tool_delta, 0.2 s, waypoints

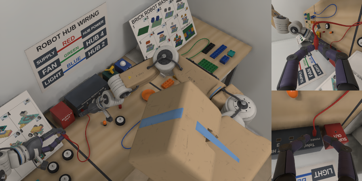R -225 1078 735, -56 78 27, -65 -21 -73, 32, tips 0 -24 146, 0 24 147. L -272 918 519, 62 41 67, -31 91 -28, 6, tips 0 11 146, 0 -12 146. Base. Camera 1152, 0 78 62, 100 1 0

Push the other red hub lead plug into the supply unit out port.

R510520468497498503501t500499500i500500500 L498504526500500500494t500490496i500514494 B500500500
